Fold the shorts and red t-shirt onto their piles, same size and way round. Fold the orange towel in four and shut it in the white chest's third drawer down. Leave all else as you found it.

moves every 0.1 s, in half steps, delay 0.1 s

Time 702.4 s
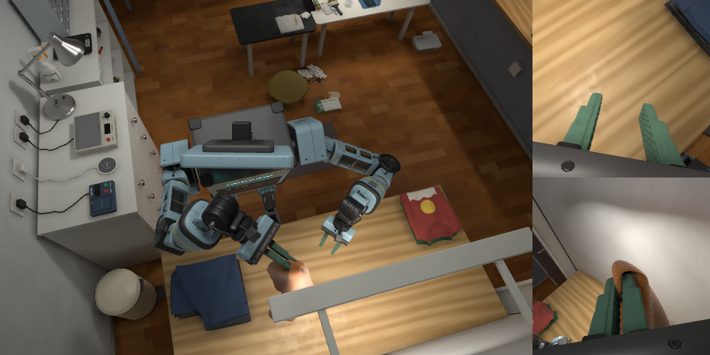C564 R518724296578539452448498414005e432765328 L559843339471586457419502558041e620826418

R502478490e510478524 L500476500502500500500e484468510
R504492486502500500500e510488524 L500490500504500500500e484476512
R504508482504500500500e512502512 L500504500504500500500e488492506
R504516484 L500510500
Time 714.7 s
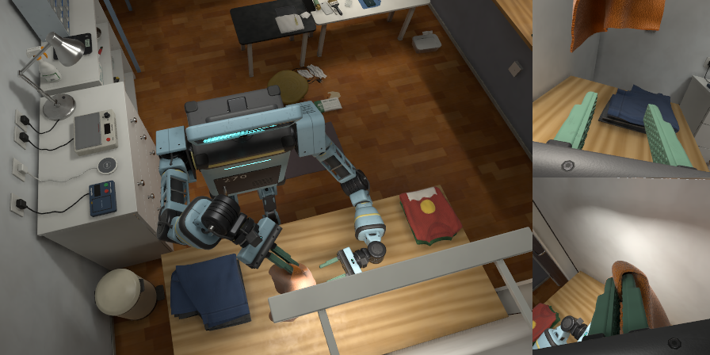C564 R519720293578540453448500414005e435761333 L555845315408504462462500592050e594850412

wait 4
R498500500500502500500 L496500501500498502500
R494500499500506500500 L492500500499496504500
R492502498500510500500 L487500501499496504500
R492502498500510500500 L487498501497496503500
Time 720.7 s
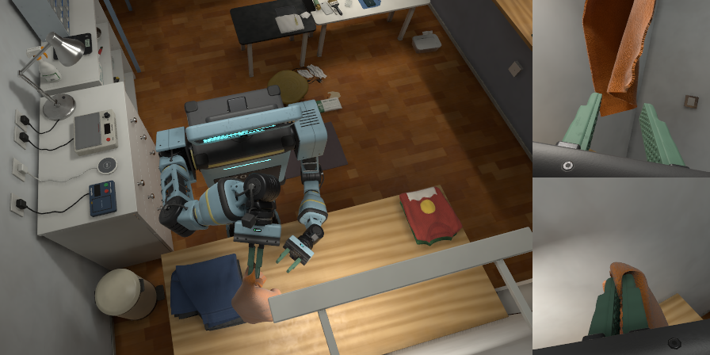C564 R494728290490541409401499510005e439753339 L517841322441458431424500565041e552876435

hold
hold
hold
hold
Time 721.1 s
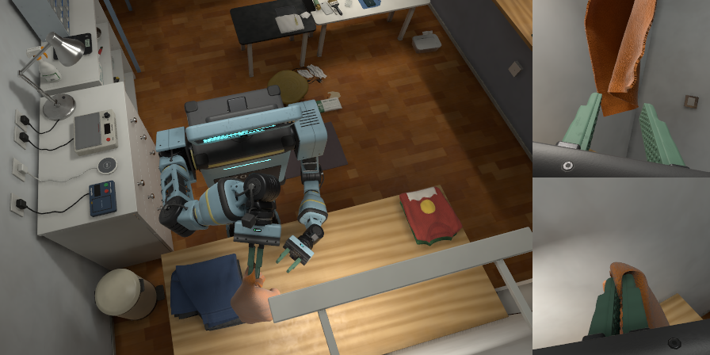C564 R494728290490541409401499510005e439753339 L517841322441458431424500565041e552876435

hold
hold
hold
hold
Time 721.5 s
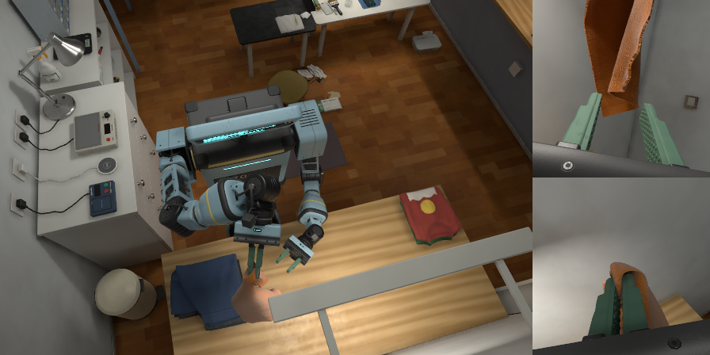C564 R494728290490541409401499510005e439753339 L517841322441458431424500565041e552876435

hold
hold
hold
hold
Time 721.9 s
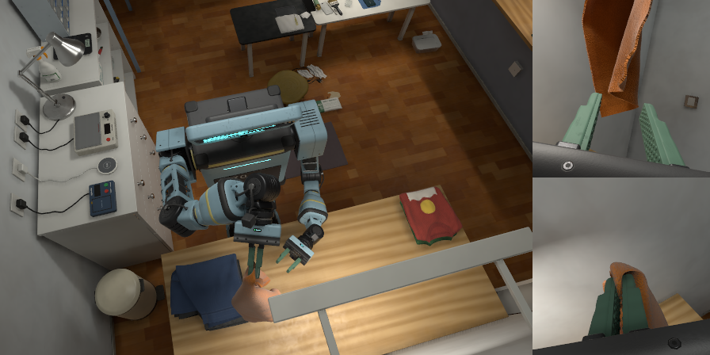C564 R494728290490541409401499510005e439753339 L517841322441458431424500565041e552876435

hold
hold
hold
hold
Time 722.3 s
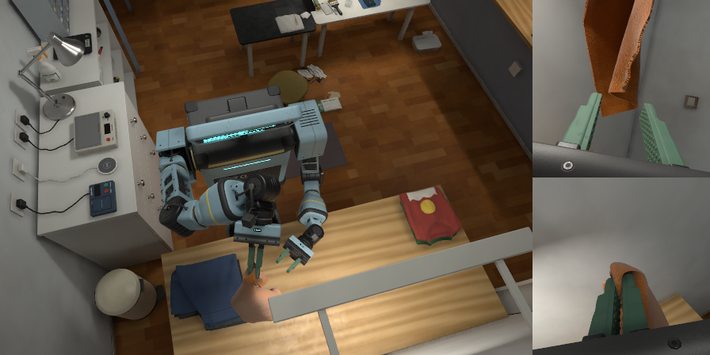C564 R494728290490541409401499510005e439753339 L517841322441458431424500565041e552876435

hold
hold
L493496496
L484492490
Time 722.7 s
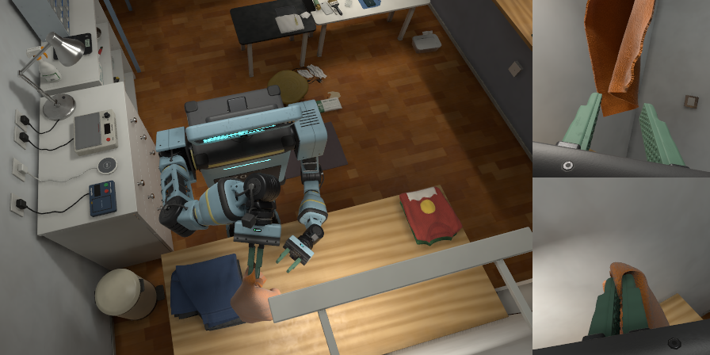C564 R494728290490541409401499510005e439753339 L517841321441458431424500565041e552876435

L479488486
L477486484
L476486482
L473486483
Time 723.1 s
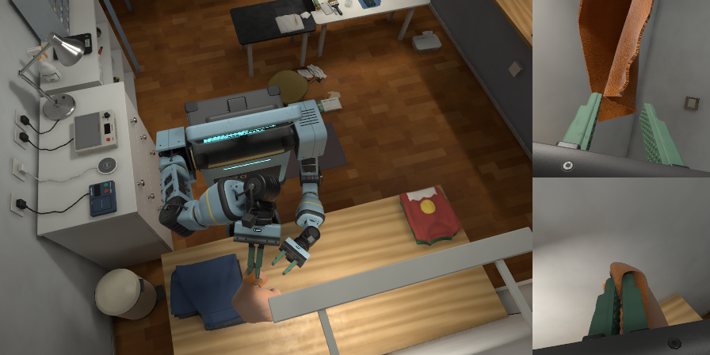C564 R494728290490541409401499510005e439753339 L512838318441458431424500566041e551876432

L477488484
L482490489
L491494494
Le507500496
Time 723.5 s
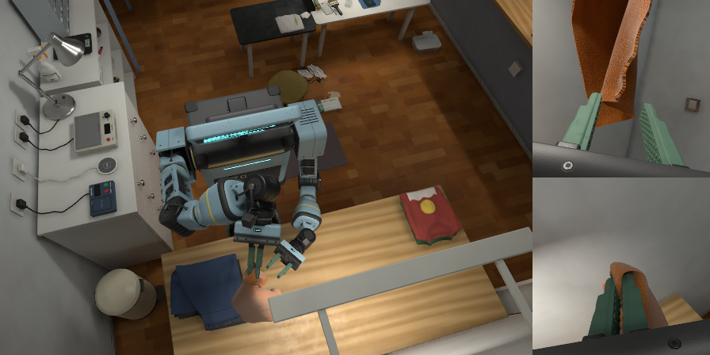C564 R494728290490541409401499510005e439753339 L508836315441458431424499565041e549876428

Re494496500
hold
L500498500498500500500
hold
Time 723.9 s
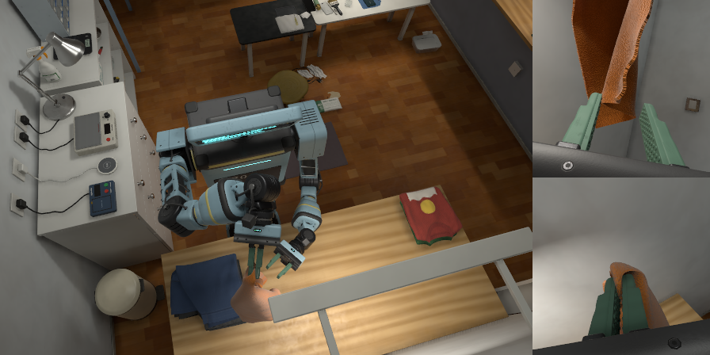C564 R494728290490541409401499510005e439752339 L508835315441458431424500565041e550876428

hold
hold
hold
hold
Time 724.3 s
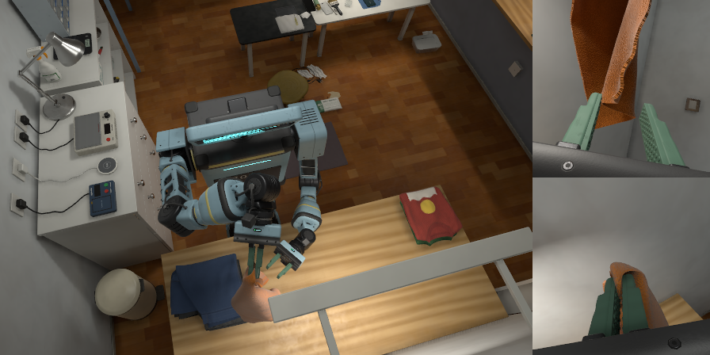C564 R494728290490541409401499510005e439752339 L508835315441458432424500565041e550876427

hold
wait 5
L492496492500500500497
L484488482
L478482474
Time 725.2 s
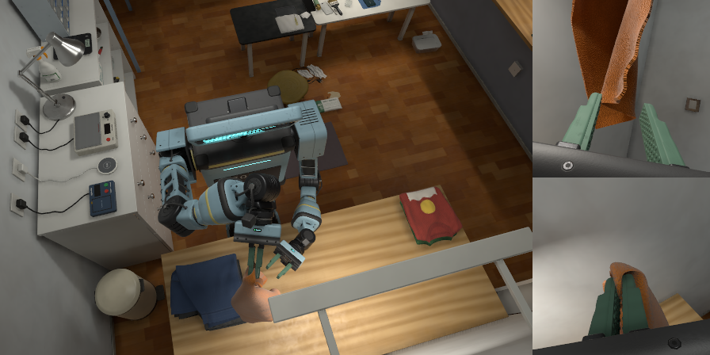C564 R494728290490541409401499510005e439752339 L507835315441458432424500565039e549876427

L475482469
L473482468
L474480471
L478482474500500500497
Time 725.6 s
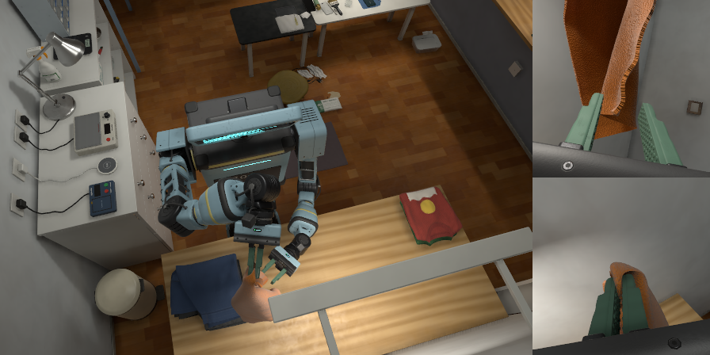C564 R494728290490541409401499510005e439752339 L502831308441457432425500566038e547875419

L481486479
L489492487
hold
hold
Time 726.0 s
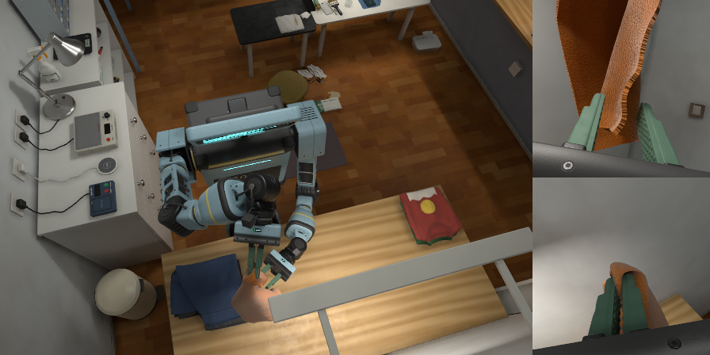C564 R494728290490541409401499510005e439752339 L498828304441457432425500566035e546873414

hold
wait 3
L500500500500500500465
hold
hold
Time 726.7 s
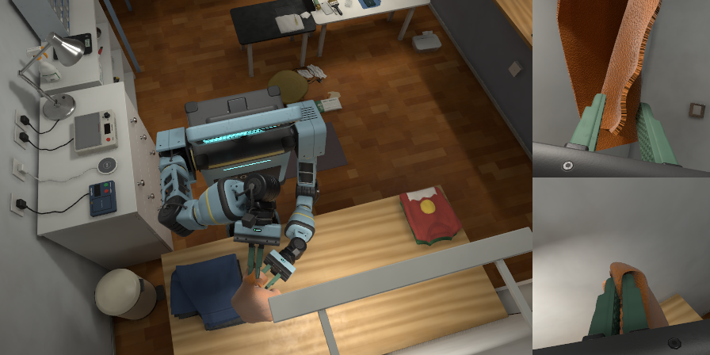C564 R494728290490541409401499510005e439752339 L498828304441457432425500566026e546873414

hold
hold
hold
hold
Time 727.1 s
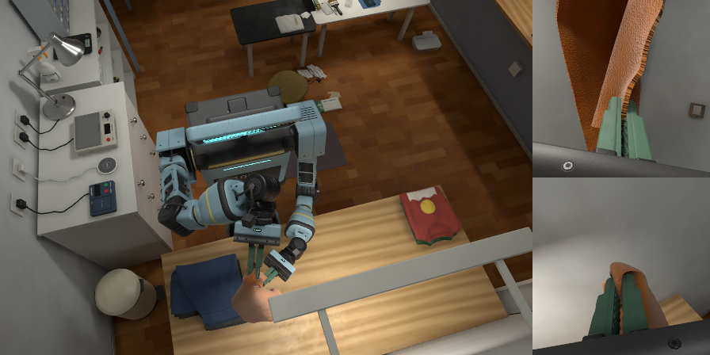C564 R494728290490541409401499510005e439752339 L498828304441457432425500566003e546873414

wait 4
R500506500500494500500 L512500503503502497500
R500510502500490500500e477504492 L521498505505502495500e554490499
R502514500502486500500e471504491 L528498505506504493500e563488497
R504514501502484500500e471504491 L530498505506504493500e558486498
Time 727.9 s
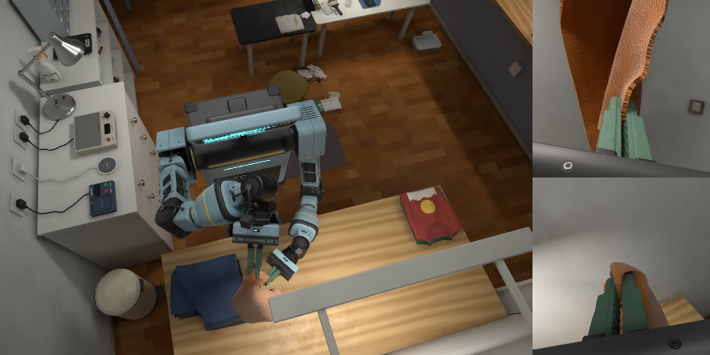C564 R494729290495541409400500505005e437753338 L501828305439461431425500566003e552872414

R502522499504484501500e472512487 L532500506506506493500
R501518502502484500500e469508490 L533496506506506491500
R501522502504482501500e466510489 L537496507508506492500
R503522503504480501500e466512489 L539496508508506492500
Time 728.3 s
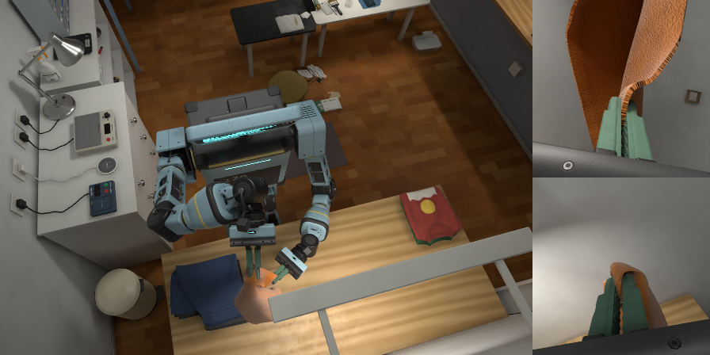C564 R495733290506543410400499493005e430755335 L508827306434468432428501569003e565869413

R503526503504478501500 L539498508509508490500
R503524503502478500500 L541496508507508489500
R504526501502478500500 L543496509507508489500
R504528501503476503500 L543496509509508490500
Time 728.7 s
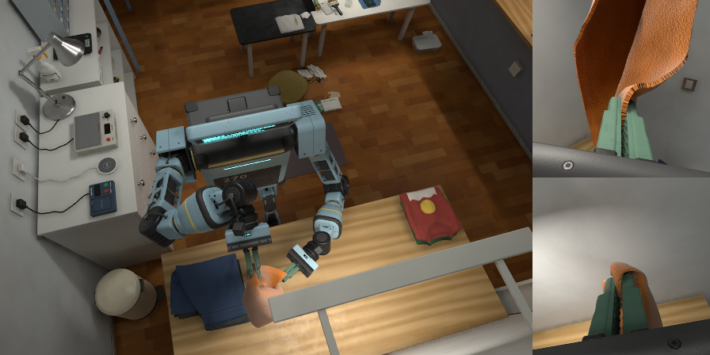C564 R496739291520545413403499477005e424758333 L517827308429477434432502573003e578863414

R503528503503476503500 L546494507509508488500
R503530505504474501500 L548494508509508488500
R503532503504474501500 L549496508511508488500
R503534503504474501500 L548494508511508488500
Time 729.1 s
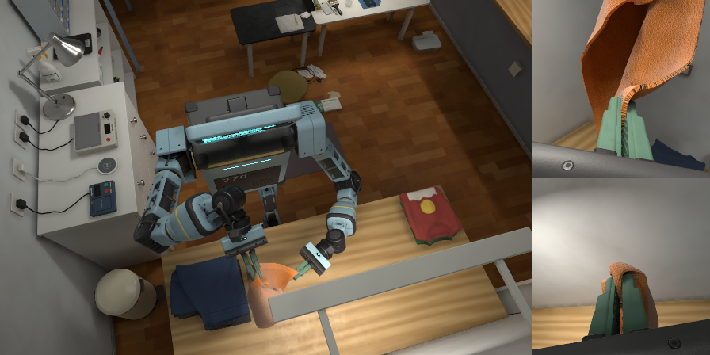C564 R496745291535547419409499460005e418765329 L527826310424488437436502577003e589856415

R505534503504474501500 L549494510509508488500e546460505
R505536503504474501500 L549494510509508488500
R505536505504472501500 L549494508511508488500
R503536505504472501500 L549492508511508488500
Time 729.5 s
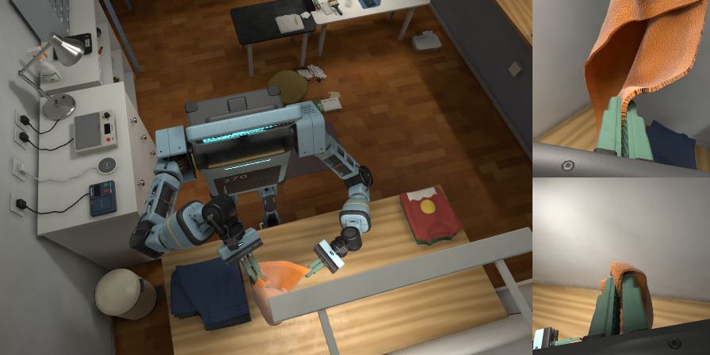C564 R498753292549550429418499443005e412774327 L537824312420499441441502580003e598848416

R503538505503472503500 L551494511512510486500
R505540503503472503500 L551494511510510486500
R505540505503472503500 L551492509510510486500
R503542505503472503500 L549492508510508486500
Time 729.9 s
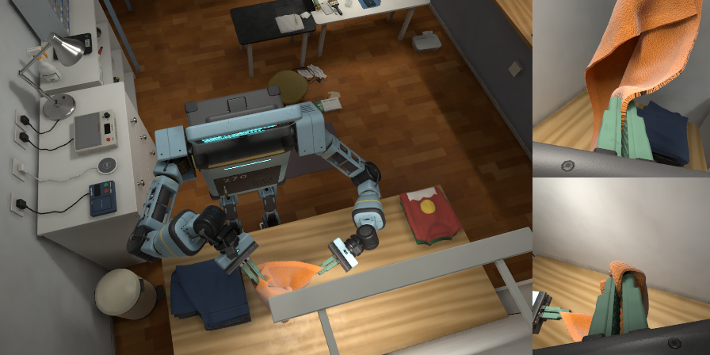C564 R498761293562553442432500427005e408782326 L548823314416512446446501584003e604841416

R505542505501472504500 L549492508508508484500
R505542503500472506500 L549494508508510484500
R505544503502472507500 L549492508508510484500
R505546503502474507500 L549492508508510484500
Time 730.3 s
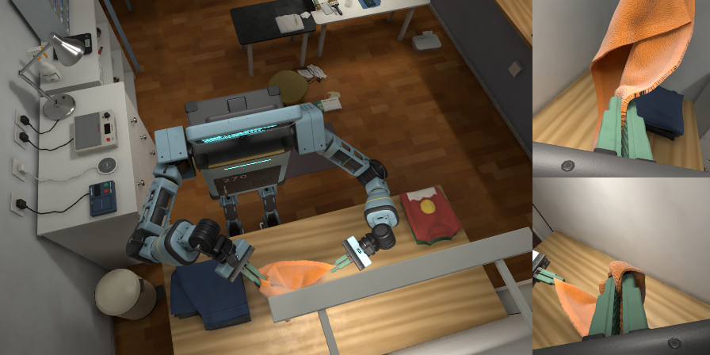C564 R499770294571556456448498414005e404790326 L559821316415525453452501587003e609833415

R505546505500474506500 L549492508506508483500
R505544505500474506500 L548490508506508483500e513462489
R505544503502474507500 L548490508506508483500
R507544504502474507500 L548490508508510484500
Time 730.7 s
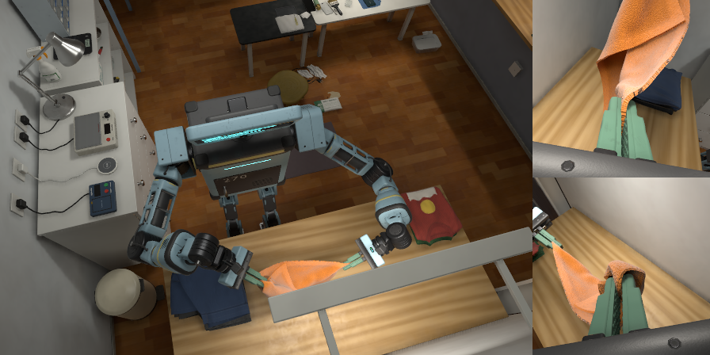C564 R501780295575560471466497406005e403796326 L569819317417538459457502590003e611826412

R507546504500474506500 L546494505508510484500
R507544504501474504500 L542492504506508485500
R505542503501476504500 L540490506506508485500
R507544506502478507500 L541490508506508485500
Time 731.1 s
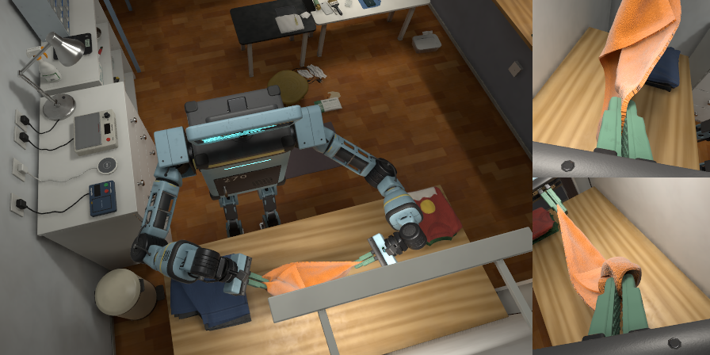C564 R502790296576563487485497401005e404802326 L579818319420549467463503593003e612819408

R507542504500478506500 L540490506506508485500
R507542504500478506500 L538492505505506487500
R506540501501480504500 L536492505507506487500
R506538501501480504500 L536490505505506487500
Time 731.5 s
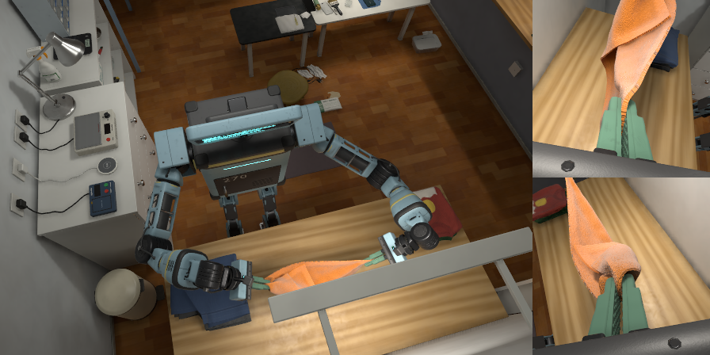C564 R504799297575567499501498400005e406806326 L588816320424559473468502595003e612814404

R505538503501480504500 L534490504505508489500
R503534503501482504500 L530492503505506489500
R504532501501484504500 L528494503505506489500
R504530501501486504500 L526494502504506491500
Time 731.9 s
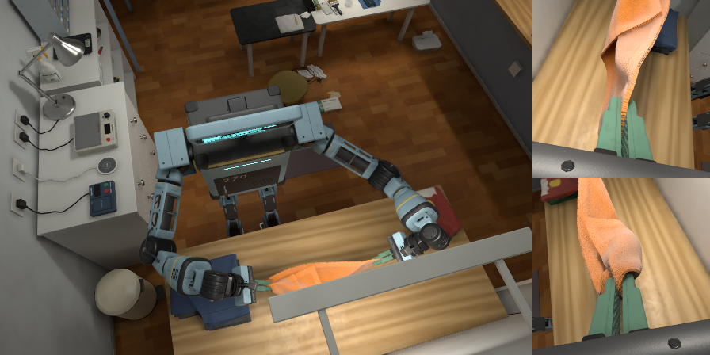C564 R504807297572569510515499401005e409809326 L595814321428566479472501596003e612808400

R504528501501486504500 L524494504504504491500
R504524501501488502500 L522494503504504493500
R501514502
R500506502500498500500 L504498501500502498500
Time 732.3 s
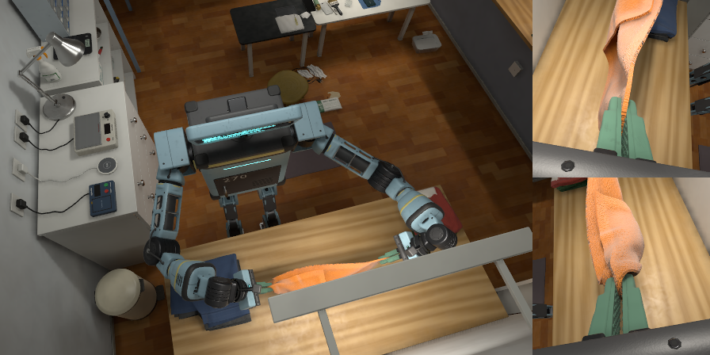C564 R505812297569570517524500403005e412810326 L600813321431570483475500597003e611804397

hold
R500498500
hold
hold
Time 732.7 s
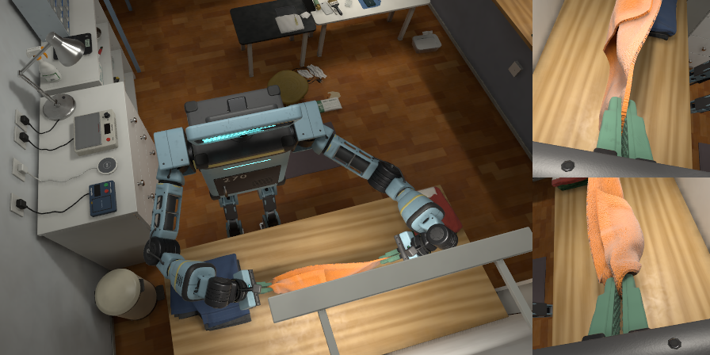C564 R505813297569570517524500403005e412811327 L600812321432571483476500597003e610803397

hold
hold
hold
hold
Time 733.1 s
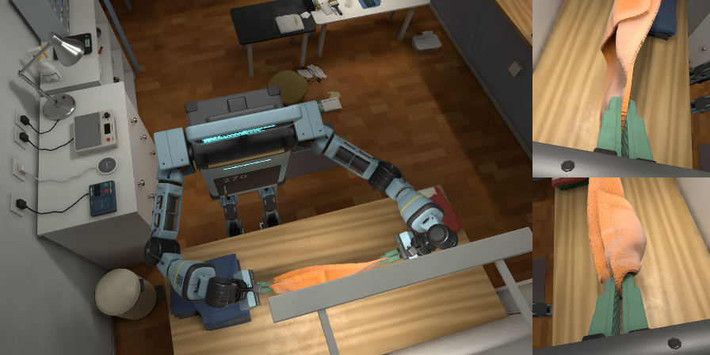C564 R505813297569570517524500403005e412811327 L600812321432571483476500597003e611803397

hold
hold
hold
hold
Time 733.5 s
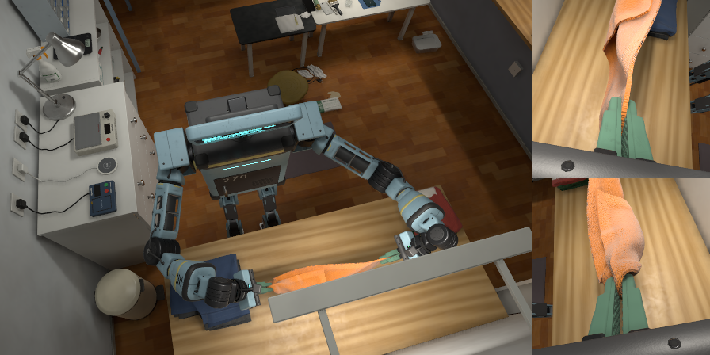C564 R505813297569570517524500403005e412811327 L600812321432571483476500597003e611803397

hold
hold
hold
hold
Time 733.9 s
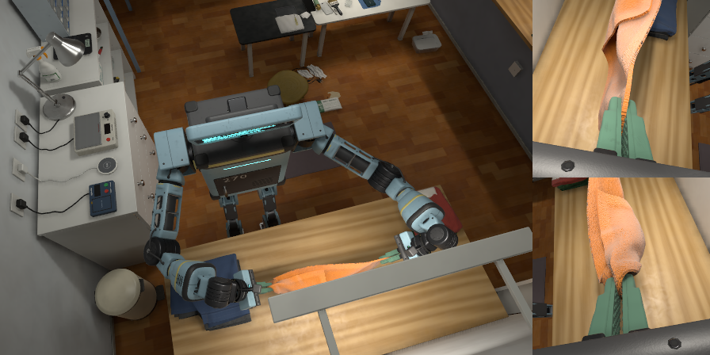C564 R505813297569570517524500403005e412811327 L600812321432571483476500597003e611803397

hold
hold
hold
hold
